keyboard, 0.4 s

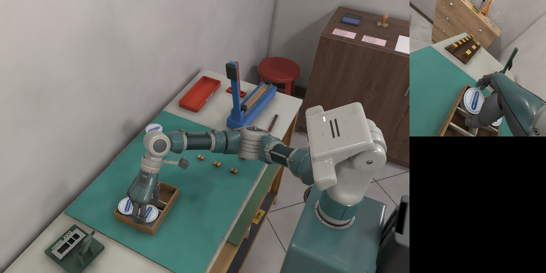R -165 960 663, 0 100 -3, -43 -3 -90, 76, tips 15 1 125, 24 92 126, 6 92 126, -10 41 62, -21 39 57. Base. Camera 1838, 1 69 72, 100 -1 0

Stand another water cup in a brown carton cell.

> d7 r20 w32 e10 z4 thumb 0 -2 0 index 0 2 0 middle 0 1 0 ring 0 0 2 little 0 0 2
